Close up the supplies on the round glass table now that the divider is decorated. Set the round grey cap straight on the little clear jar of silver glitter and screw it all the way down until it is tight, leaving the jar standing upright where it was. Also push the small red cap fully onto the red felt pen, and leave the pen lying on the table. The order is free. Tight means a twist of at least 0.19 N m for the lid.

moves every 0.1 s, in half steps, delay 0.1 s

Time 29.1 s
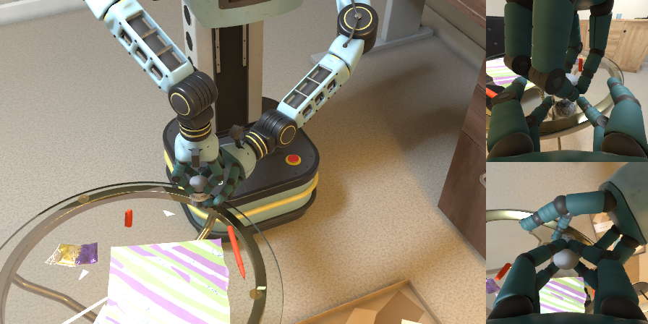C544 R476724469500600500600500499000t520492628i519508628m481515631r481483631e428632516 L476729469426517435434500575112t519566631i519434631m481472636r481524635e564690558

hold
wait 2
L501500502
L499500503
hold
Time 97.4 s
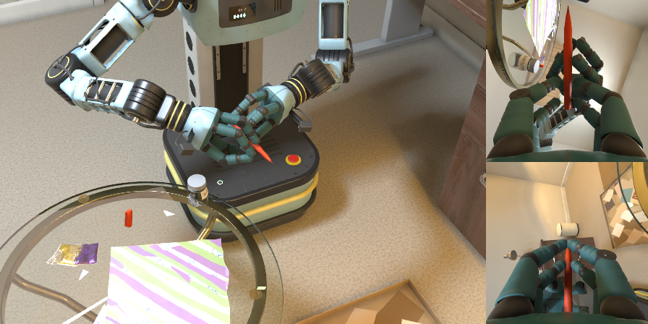C544 R501703471591537479462593500000t519494630i519507630m481513631r481491631e402707535 L497701485426505433515404476016t519516631i519484631m481483631r481516631e558735586

Lt500495500i500506500m500505500r500494500
Lt500495500i500506500m500505500r500494500
Lt500499499i500502499m500501499r500498499
Lt500490495i500516492m500516493r500484492
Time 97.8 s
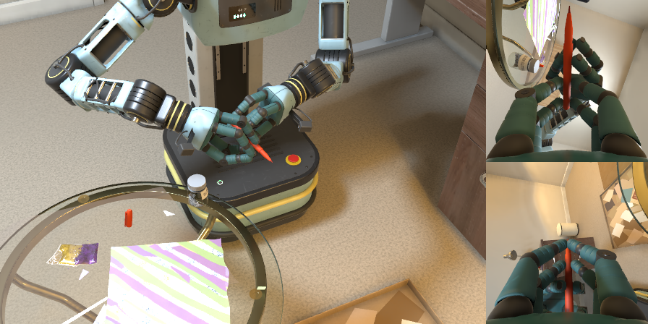C544 R501703471591537479462593500000t519494630i519507630m481514631r481491630e402707535 L497701485426505433515404476008t519512632i519488632m481487632r481511632e558735586

Lt500481489i500529482m500529483r500471482
Lt500475485i500537473m500537475r500464474
Li500536474r500465475
Lt500477487m500535476r500466476
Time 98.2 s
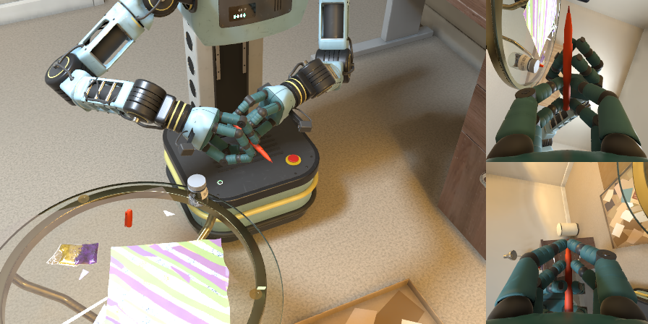C544 R501703471591537479462593500000t519494630i519507630m481513631r481491630e402707535 L497701485426505433515404476004t519510630i519490631m481489631r481509630e558735586

hold
Lt500478488
Rm500496499
hold
Ri500497499r500503499
Rt500497500i500502500m500500499r500499500
Rt500487501i500511501m500506500r500491501
Rt500482501i500517501m500511501r500486501
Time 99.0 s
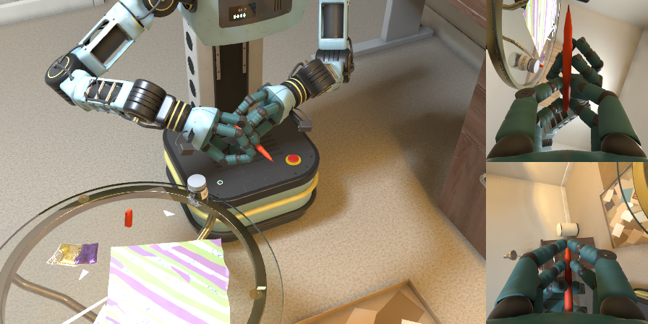C544 R501703471591537479462593500000t519492630i519508630m481513630r481491630e402707535 L497701485426505433515404476003t519509629i519490631m481489631r481509630e558735586

Ri500516501m500511501r500487501
Ri500510500m500507500r500491500
hold
Ri500501500m500501500
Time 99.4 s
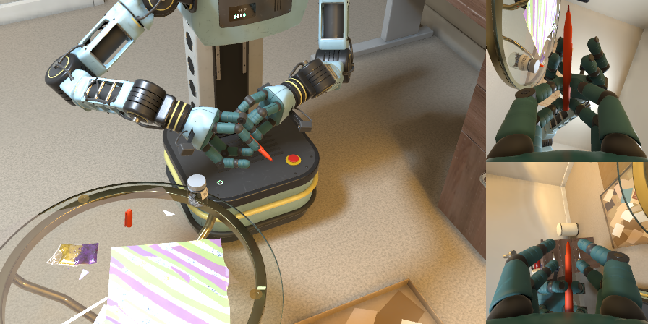C544 R501703471591537479462593500032t519476631i519524631m481523631r481478631e402707535 L497701485426505433515404476003t519509629i519490631m481489631r481509630e558735586

hold
Rt500501500i500499500
R497496499
R480490488
R457482475499500503500
R441482471498504513500
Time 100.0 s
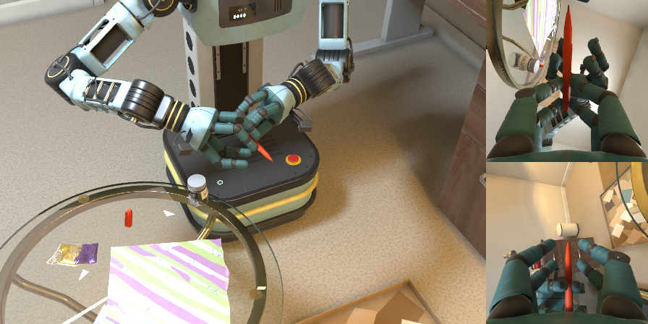C544 R500702469591537479462593500031t519476631i519524631m481524631r481476631e401707535 L497701485426505433515404476003t519509629i519490631m481489631r481509630e558735586

R436484473494510526500 Lt500479488i500536474m500535475r500467477
R436492482492514536500
R435498489491516541500 L503498505
R435504494491516541500 L510494510495504496500
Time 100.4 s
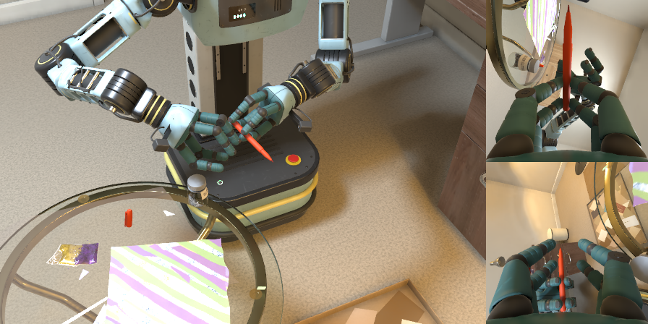C544 R488701465583549473449586499031t519476631i519524631m481524631r481476631e397700535 L497701485426505433515404476003t519509629i519490631m481489630r481509630e558735586

R435508497491516541500 L517490516491508491500
R437512497492516541500 L519490515483516484500
R437512497492516543500 L514492509479522477500
R437510497492516543500 L506494503474526473500
